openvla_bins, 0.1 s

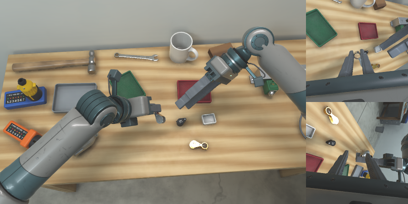R 95 5 752, -68 63 37, -49 -2 -87, 56. L 1 22 787, 48 2 88, 86 -17 -47, 21. Camera 840, 1 -39 -92

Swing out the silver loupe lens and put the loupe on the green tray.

140 121 126 128 128 128 128 118 116 134 120 119 126 32
